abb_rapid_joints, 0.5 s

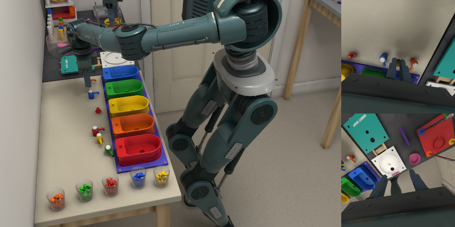R joints 101 80 -103 123 -90 87 -119, 355 -341 169, 0 0 -100, -30 -95 0, 60. L joints 77 -12 -98 51 84 -78 64, 489 -106 43, 0 0 -100, 0 -100 0, 11. Torso joints 410. Base. Camera 456 1056 801, -18 -76 -63, -97 23 0
T_ROB_R: MoveAbsJ [100.6,80.0,-103.2,123.4,-90.1,86.8,-119.5], vmax, fine, tool0;
T_ROB_R: g_MoveTo 59.8;
T_ROB_L: MoveAbsJ [77.3,-11.5,-98.2,50.7,83.8,-77.8,63.8], vmax, fine, tool0;
T_ROB_L: g_MoveTo 10.6;
Set_torso [410.0];
Set_base [0.0,0.0,0.0];

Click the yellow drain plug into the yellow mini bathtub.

T_ROB_R: MoveAbsJ [100.7,80.0,-103.1,123.4,-90.0,86.9,-119.4], vmax, fine, tool0;
T_ROB_L: MoveAbsJ [83.6,9.7,-97.8,88.8,83.9,-81.1,80.0], vmax, fine, tool0;
T_ROB_L: g_MoveTo 0.0;
Set_base [-0.2,0.1,0.0];
